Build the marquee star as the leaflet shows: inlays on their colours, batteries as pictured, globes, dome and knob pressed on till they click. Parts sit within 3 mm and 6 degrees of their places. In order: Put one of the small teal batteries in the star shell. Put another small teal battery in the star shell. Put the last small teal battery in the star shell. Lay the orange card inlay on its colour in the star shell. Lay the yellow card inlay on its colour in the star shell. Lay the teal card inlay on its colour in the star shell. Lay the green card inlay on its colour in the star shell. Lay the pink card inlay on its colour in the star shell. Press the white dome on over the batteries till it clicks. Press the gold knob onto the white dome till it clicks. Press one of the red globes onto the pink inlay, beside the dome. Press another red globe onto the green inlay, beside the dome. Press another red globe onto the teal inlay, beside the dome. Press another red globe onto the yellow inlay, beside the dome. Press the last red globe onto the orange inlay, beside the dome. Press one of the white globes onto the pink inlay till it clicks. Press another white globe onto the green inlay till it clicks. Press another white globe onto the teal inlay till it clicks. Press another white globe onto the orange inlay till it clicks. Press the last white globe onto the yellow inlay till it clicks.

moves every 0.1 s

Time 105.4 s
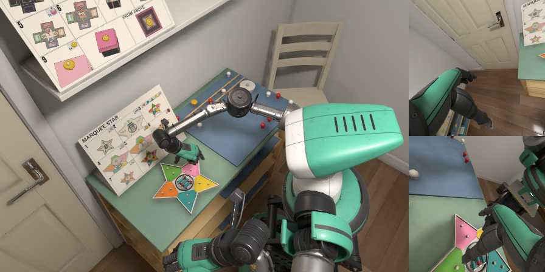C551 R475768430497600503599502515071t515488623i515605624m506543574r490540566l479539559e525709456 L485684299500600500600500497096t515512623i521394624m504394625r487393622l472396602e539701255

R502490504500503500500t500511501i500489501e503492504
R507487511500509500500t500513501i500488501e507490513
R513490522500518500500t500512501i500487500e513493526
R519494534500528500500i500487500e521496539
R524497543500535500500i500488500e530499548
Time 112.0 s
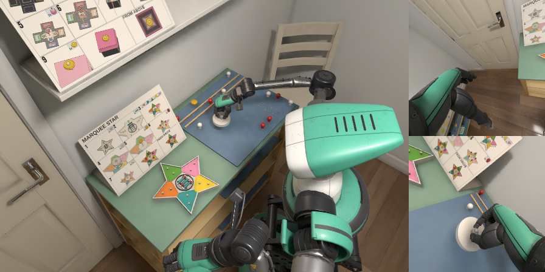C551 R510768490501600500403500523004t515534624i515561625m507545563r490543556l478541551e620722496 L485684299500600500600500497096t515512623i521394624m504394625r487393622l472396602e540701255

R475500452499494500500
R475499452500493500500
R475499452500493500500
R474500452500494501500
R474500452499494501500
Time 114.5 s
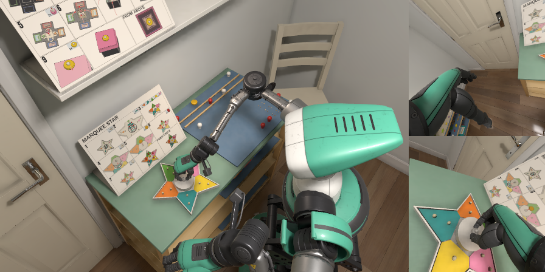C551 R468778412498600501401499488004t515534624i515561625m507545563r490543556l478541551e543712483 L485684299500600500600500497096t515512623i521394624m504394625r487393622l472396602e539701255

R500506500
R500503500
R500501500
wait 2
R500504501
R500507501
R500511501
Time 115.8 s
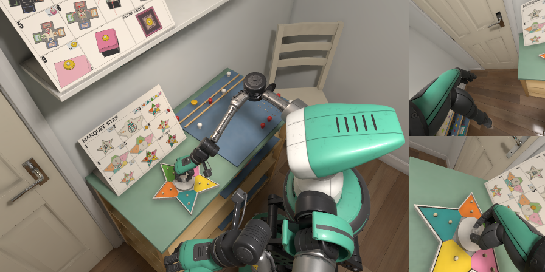C551 R468779412498600500401498488004t515534624i515561625m507545563r490543556l478541551e543714483 L486684299500600500600500497096t515512623i521394624m504394625r487393622l472396602e539701255

R500500501
R500498501
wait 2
R500498500
hold
Rt501512497i502489497
R500500500t500504499i500496499
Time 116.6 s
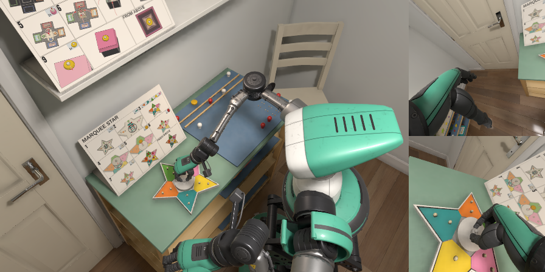C551 R468779413499600501401499488004t515534624i515561625m507545563r490543556l478541551e543713483 L485684299500600500600500497096t515512623i521394624m504394625r487393622l472396602e539701255

Rt500499500i500501500
R500501500t500499500i500501500
Rt500498500i500502500
R500500500t500498500i500502500
R501499500t500494500i499505500m500500502r500499501l500499501
R501493501t500487500i499511500r500499502l501498503
R501487503t501485500i500514500m500499507r500498506l501499505
R504481511t500489500m500499504r500499504l500499503
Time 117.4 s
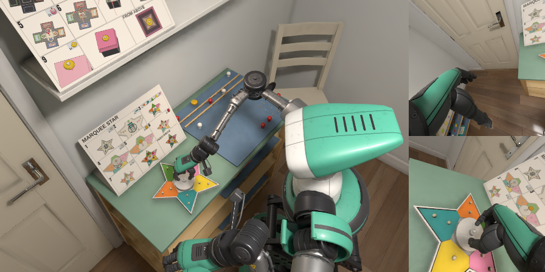C551 R468777413498600501401498488020t515522625i515571626m507545565r490542557l478540553e544712483 L485684299500600500600500497096t515512623i521394624m504394625r487393622l472396602e539701255

R508478521m500500506r500497504l500500502
R513484534m500500505r500498503l500500502e530492521
R516493544r500499503
R516498549m500500503
R515501551r500500502l500500502
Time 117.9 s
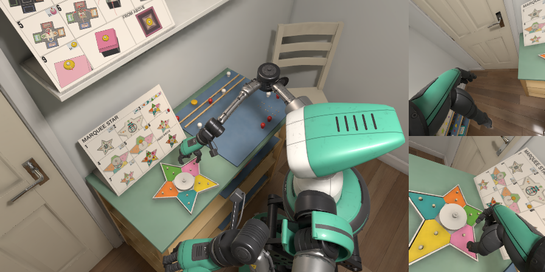C551 R475770432498600500401498488032t515514625i515579626m507544574r490539564l478540557e560710494 L485684299500600500600500497096t515512623i521394624m504394625r487393622l472396602e540701255

R513500552r500501502
R512499553
R510499553l501500501
R508500553
R507500553
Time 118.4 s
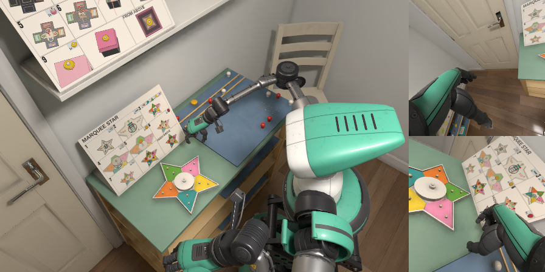C551 R481770457499600500401499488032t515514625i515579626m507544574r490540566l479539559e582714501 L485684299500600500600500497096t515512623i521394624m504394625r487393622l472396602e540701255

R505500553
R503500553500500499500
R501500553
R500499553
R498499554
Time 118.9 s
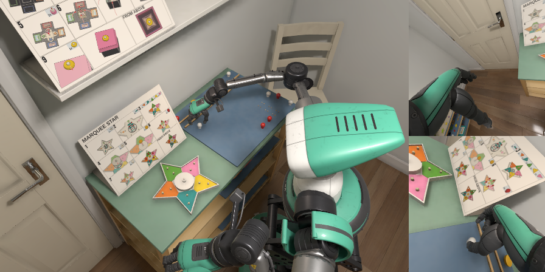C551 R483770488500600500401500488032t515514625i515579626m507544574r490540566l479539559e590716502 L485684299500600500600500497096t515512623i521394624m504394625r487393622l472396602e540701255

R497500554
R495500554
R493500554e485496500
R492500553e481495498
R491500550
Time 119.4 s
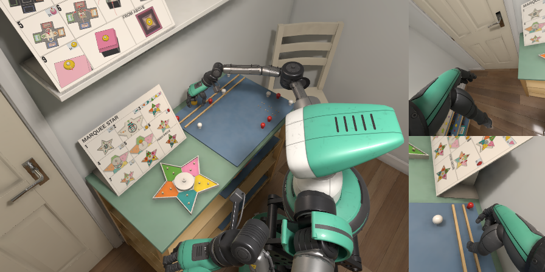C551 R480770517500600500401500488032t515514625i515579626m507544574r490540566l479539559e585715502 L485684299500600500600500497096t515512623i521394624m504394625r487393622l472396602e540701255

R491504544
R493508533
R495511521
R498507510
hold
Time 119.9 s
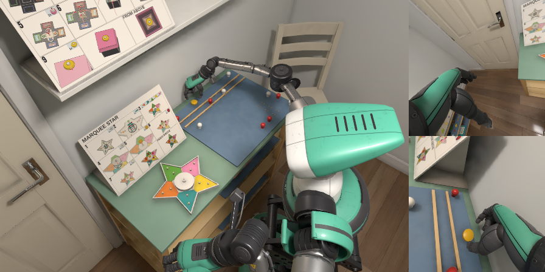C551 R477774532500600500401500487032t515514625i515579626m507544574r490540566l479539559e574716500 L485684299500600500600500497096t515512623i521394624m504394625r487393622l472396602e540701255

hold
R500500500
hold
hold
R501510500t501503500i500497500
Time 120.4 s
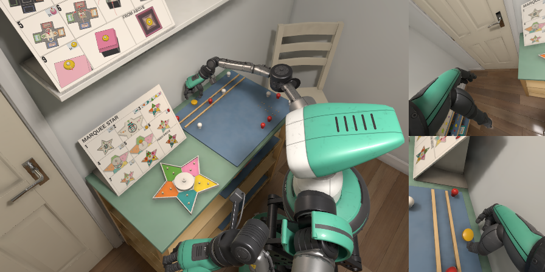C551 R477774533500600500401500488032t515514625i515579626m507544574r490540566l479539559e574716500 L485684299500600500600500497096t515512623i521394624m504394625r487393622l472396602e540701255

R501519500t501505500i500495500
R501520500t500505500i500495500
R500515500t500505500i500494500
R500509500t500505500i500494500
Rt500505500i500494500
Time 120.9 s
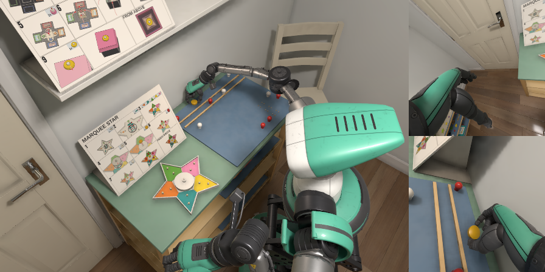C551 R477782533500600500401500488023t515520625i515572626m507544574r490540566l479539559e573719499 L485684299500600500600500497096t515512623i521394624m504394625r487393622l472396602e540701255

Rt500505500i500494500
R500500499t500501499i500498499
Rt500506498i500493498m500500499r500500499
Rt501512497i502488497m500500497r500500497l500500497
Rt501516496i502486496
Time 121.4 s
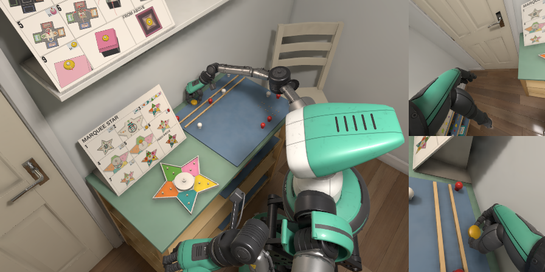C551 R477782532500600500401500488018t515523624i515567625m507544573r490540565l479539558e573719499 L485684299500600500600500497096t515512623i521394624m504394625r487393622l472396602e540701255

Rt501515497m500500497r500500497
R501498500m500500497r500500497l501501498
R500493500m500500497l501501498
R500485500m500500497r500500497l501501498
R501474495m500500497l500500498
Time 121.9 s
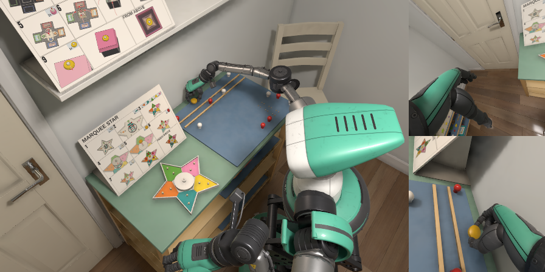C551 R477778532500600500401500488017t515524624i515567625m507544568r490540560l479541554e574718500 L485684299500600500600500497096t515512623i521394624m504394625r487393622l472396602e540701255

R502466488m500500497r500501497l500500498e512485503
R504470475e518487504
R506480463m500500497l500501498
R506490452r499501498
R506496446
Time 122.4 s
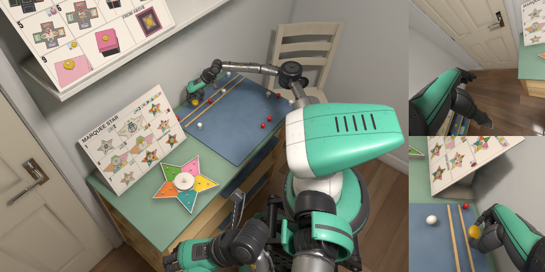C551 R480767514500600501401500488017t515524624i515567625m507544564r490541557l478541551e584714501 L485684299500600500600500497096t515512623i521394624m504394625r487393622l472396602e540701255

R505499444m500501499r500501499
R503500444
R502500444r500502499
R501500444
R499500444
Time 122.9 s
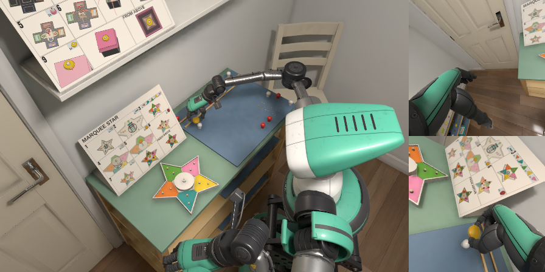C551 R481767487499600501401499488017t515524624i515567625m507545563r490543556l478542551e588715502 L485684299500600500600500497096t515512623i521394624m504394625r487393622l472396602e540701255

R498500444e486494499
R497500444499500499500e482492498
R495499445e475492496
R494500445
R493500445
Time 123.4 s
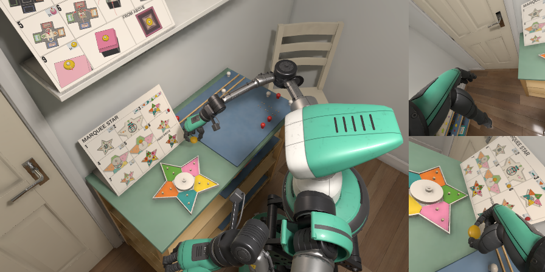C551 R478767458500600500401500488017t515524624i515567625m507545563r490543556l478542551e577711500 L485684299500600500600500497096t515512623i521394624m504394625r487393622l472396602e539701255

R491500445
R490500445
R489499445e458492481
R487500446e458489477
R487502450
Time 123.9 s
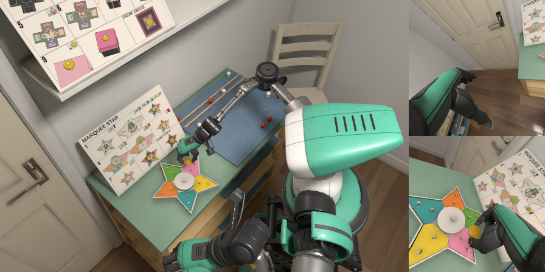C551 R471767425500600500401500488017t515524624i515567625m507545563r490543556l478542551e556707492 L485684299500600500600500497096t515512623i521394624m504394625r487393622l472396602e540701255

R488503455
R491508467
R493510480
R497507491
hold
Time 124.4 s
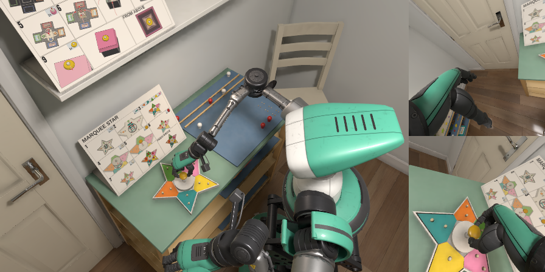C551 R467771413500600500401500488017t515524624i515567625m507545563r490543556l478542551e544708483 L485684299500600500600500497096t515512623i521394624m504394625r487393622l472396602e540701255

hold
hold
R500504500
R501508500501500501500
R501509500
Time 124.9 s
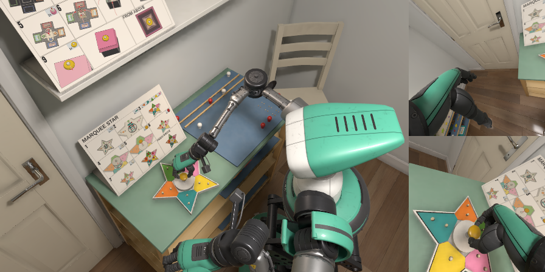C551 R467773413499600501401499488017t515524624i515567625m507545563r490543556l478542551e543709483 L485684299500600500600500497096t515512623i521394624m504394625r487393622l472396602e540701255

R500507500
R500505500
R500504501
hold
hold
Rt501511498i501490498
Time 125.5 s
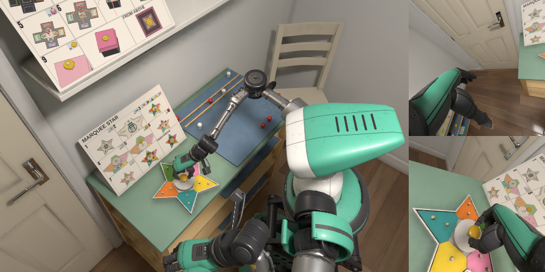C551 R467775413499600501401499488018t515523624i515567625m507545563r490543556l478542551e543710483 L485684299500600500600500497096t515512623i521394624m504394625r487393622l472396602e540701255

R500501500t500504499i500497499
Rt500499500i500501500
Rt500499500i500501500
Rt500498500i500502500
Rt500498500i500502500
Rt500495500i500506500m500499502r500499501l500499501
Rm500499505r500499502l501498503
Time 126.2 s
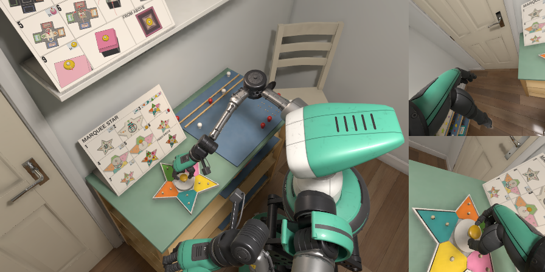C551 R467776413499600501401499488022t515520624i515570625m507545563r490543556l478542551e543710483 L485684299500600500600500497096t515512623i521394624m504394625r487393622l472396602e540701255

Rt500498500i500504500m500498507r500498506l500498505
Ri500502500m499499507r500499504
Rm499500506r500497504
Rr500499505l501500502
R500499500
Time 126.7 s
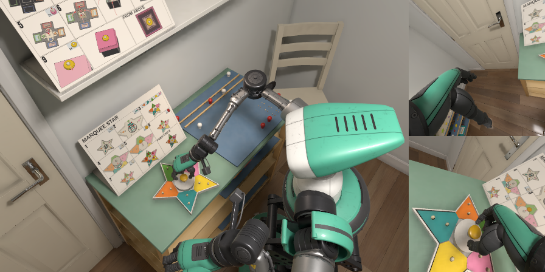C551 R467776413499600501401499488027t515517624i515576625m506543573r490539563l478539557e543710483 L485684299500600500600500497096t515512623i521394624m504394625r487393622l472396602e540701255

R500497500l500500502
R500495500m500500501l500500502e501494501
R501491500r500500501
R501488500
R500489501
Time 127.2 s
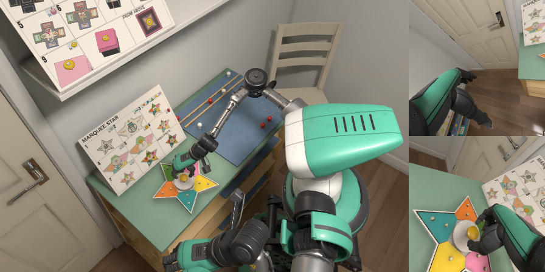C551 R467772413499600501401499488027t515518624i515576625m506543574r490540566l479539559e544708483 L485684299500600500600500497096t515512623i521394624m504394625r487393622l472396602e539701255

R500494501
R500497501
hold
hold
hold
Rt500505500i500496500
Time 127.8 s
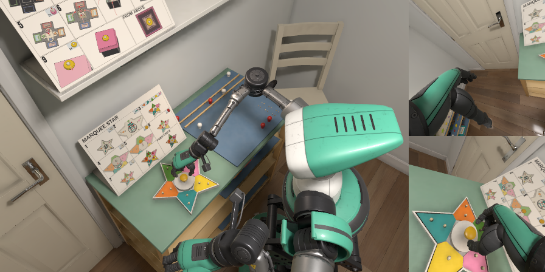C551 R467770413499600501401499488027t515518624i515576625m506543574r490540566l479539559e544707483 L485684299500600500600500497096t515512623i521394624m504394625r487393622l472396602e539701255

hold
Ri500496500
Rt500504500i500496500
Ri500496500
Rt500504500i500496500
Rt500504500i500496500
Rt500504500i500496500
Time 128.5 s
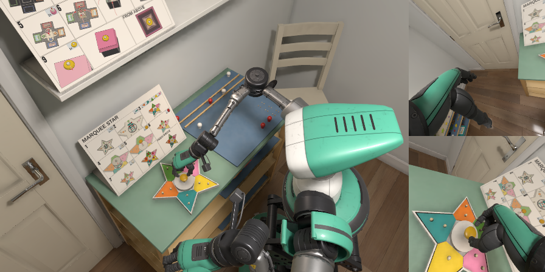C551 R467771413499600501401499488015t515526624i515568625m506543574r490540566l479539559e544707483 L485684299500600500600500497096t515512623i521394624m504394625r487393622l472396602e539701255

Rt500504500i500496500
Rt500504500i500496500
Rt500504500i500495500
Rt500504500i500495500
Rt500504500i500495500
